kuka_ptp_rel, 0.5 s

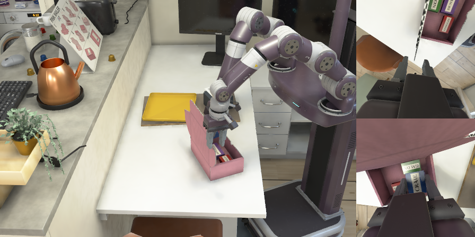R joints -22 46 2 107 -38 17 62, 478 -47 143, 25 -10 -96, -7 -99 8, 49. L joints -6 42 5 84 -1 45 -84, 541 149 228, 9 -1 -100, -100 0 -9, 40. Torso joints 712. Base. Camera 1055 1250 1164, -27 -79 -56, -93 35 -5

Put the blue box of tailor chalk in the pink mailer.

R: PTP_REL {A1 -8.84, A2 5.11, A3 6.13, A4 -13.02, A5 -18.94, A6 -1.72, A7 24.99}
R: GRIP(38.9)
L: PTP_REL {A1 -0.12, A2 0.05, A3 -0.07, A4 -0.03, A5 -0.09, A6 0.05, A7 0.18}
